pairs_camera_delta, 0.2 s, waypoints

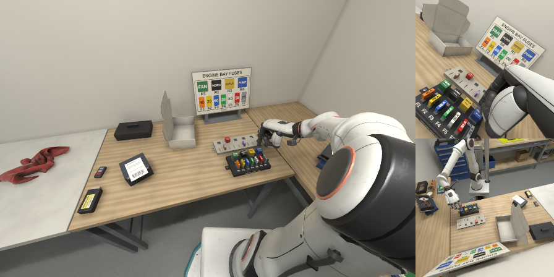R 276 29 718, -16 62 77, -45 -74 50, 0, tips 31 64 115, 24 74 178, 9 61 111, -14 57 94, -31 55 86. Base. Camera 641, 0 -72 -69

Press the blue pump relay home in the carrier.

position x=+16 y=+11 z=+13 rotation rx=+3.1 ry=-6.5 rz=-1.9 thumb thumb_x=-1 thumb_y=-1 thumb_z=-1 index index_x=+1 index_y=-8 index_z=-2 middle middle_x=+0 middle_y=+0 middle_z=-5 ring ring_x=+0 ring_y=+0 ring_z=+0 little little_x=+0 little_y=+0 little_z=-1
